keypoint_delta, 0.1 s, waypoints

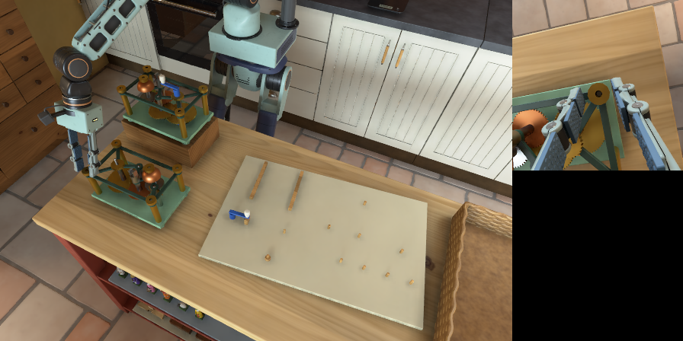R -456 740 617, -13 94 -31, -92 0 39, 38. Base. Camera 1703, 1 77 63, 100 -1 0

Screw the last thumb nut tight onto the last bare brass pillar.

R470501502555499534549500462 B500500500
